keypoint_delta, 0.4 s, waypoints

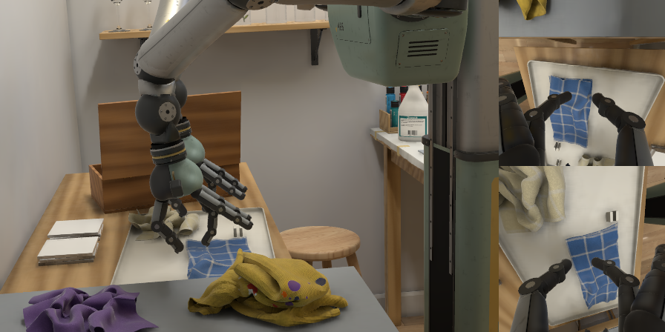R -133 422 1552, 16 99 0, 99 -16 -5, 30, tips 0 -25 145, 23 103 129, 0 23 147, -23 102 130. L -121 422 1327, 18 98 0, -98 18 -4, 31, tips 0 25 145, 23 -103 129, 0 -23 146, -23 -102 130. Base. Camera 511, -1 22 98, 100 5 0

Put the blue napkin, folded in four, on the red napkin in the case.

R498501501502499499502499499t500500500i500500500m500500500r500502498 L498501499506499501497500501t500500500i500500500m500500501r500498498 B500500500
